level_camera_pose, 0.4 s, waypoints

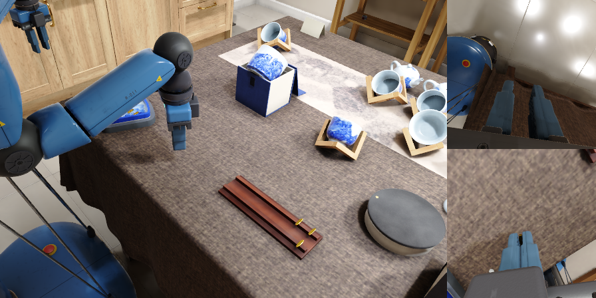R -80 538 622, 1 100 -1, 21 -1 -98, 5. L -552 526 1048, 0 100 0, 57 0 82, 22. Base. Camera 1383, 3 66 75, 100 -4 0
R480635406501600499521499402005 L362631512500600500557500582022 B500500500

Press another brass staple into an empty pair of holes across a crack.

R451635432500600500494500400000
